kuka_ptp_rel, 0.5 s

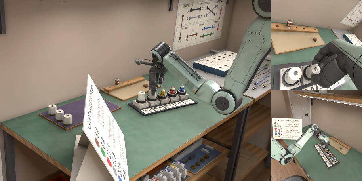R joints 4 7 110 -32 -96 52, 560 -133 83, 1 0 -100, 42 -91 1, 24, tips 16 34 148, 31 77 150, 8 77 150, -13 49 76. Torso joints 724. Base. Camera -129 1282 723, 45 -81 -38, -86 -51 8

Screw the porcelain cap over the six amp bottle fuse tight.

PTP_REL {A1 -2.35, A2 5.10, A3 -6.82, A4 -6.02, A5 -10.33, A6 17.39}
GRIP(6.4)
SET_thumb({thumb_x 2.8, thumb_y 2.9, thumb_z -1.3})
SET_index({index_x 0.0, index_y -0.9, index_z -0.7})
SET_middle({middle_x 0.0, middle_y -2.0, middle_z -0.6})
SET_ring({ring_x 0.0, ring_y 1.1, ring_z -5.3})
